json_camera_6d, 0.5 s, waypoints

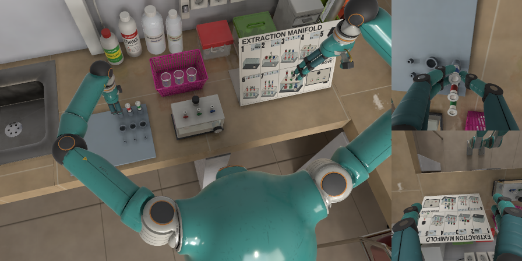R 385 -188 922, -1 40 92, -97 21 -10, 126, tips 0 -75 146, 12 74 147, -12 74 147. L -317 -94 1214, 0 45 89, -24 -87 43, 7, tips 0 13 146, 12 -10 147, -12 -13 146. Base. Camera 1156, 1 -40 -92
{"right": {"position": [0.385, -0.188, 0.922], "rotation": [0.230, 0.893, -0.386, -0.973, 0.206, -0.104], "gripper": 0.126, "thumb": [0.000, -0.075, 0.146], "index": [0.012, 0.074, 0.147], "middle": [-0.012, 0.074, 0.147]}, "left": {"position": [-0.317, -0.094, 1.214], "rotation": [-0.972, 0.209, -0.109, -0.236, -0.870, 0.432], "gripper": 0.007, "thumb": [0.000, 0.013, 0.146], "index": [0.012, -0.010, 0.147], "middle": [-0.012, -0.013, 0.146]}, "base": [0.000, 0.000, 0.000]}

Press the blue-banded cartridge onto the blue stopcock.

{"right": {"position": [0.385, -0.188, 0.921], "rotation": [0.230, 0.893, -0.386, -0.973, 0.206, -0.104], "gripper": 0.126, "thumb": [0.000, -0.075, 0.146], "index": [0.012, 0.074, 0.147], "middle": [-0.012, 0.074, 0.147]}, "left": {"position": [-0.317, -0.094, 1.214], "rotation": [-0.972, 0.209, -0.110, -0.236, -0.870, 0.432], "gripper": 0.000, "thumb": [0.000, 0.000, 0.140], "index": [0.012, 0.000, 0.143], "middle": [-0.012, -0.004, 0.143]}, "base": [0.000, 0.000, 0.000]}
